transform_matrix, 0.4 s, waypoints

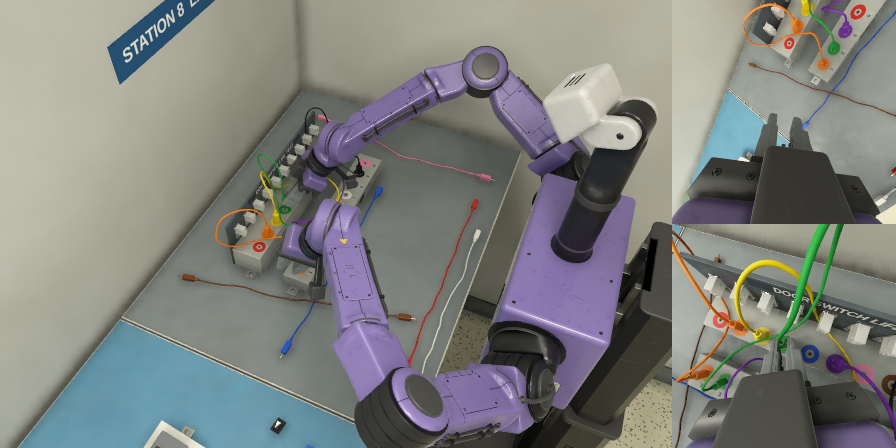R 656 -93 98, 50 28 -82, 50 -87 0, 11. L 514 160 230, 50 -8 -86, -83 -34 -45, 21. Base. Camera 149 740 1149, 27 -59 -76, -91 -42 0
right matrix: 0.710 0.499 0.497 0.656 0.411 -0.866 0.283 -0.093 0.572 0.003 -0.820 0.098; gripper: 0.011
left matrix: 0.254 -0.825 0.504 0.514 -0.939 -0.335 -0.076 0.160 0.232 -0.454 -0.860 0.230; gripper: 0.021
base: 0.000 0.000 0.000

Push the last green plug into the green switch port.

right matrix: 0.712 0.492 0.502 0.656 0.405 -0.871 0.280 -0.093 0.574 0.004 -0.819 0.075; gripper: 0.000
left matrix: 0.254 -0.825 0.504 0.514 -0.939 -0.336 -0.076 0.160 0.232 -0.454 -0.860 0.230
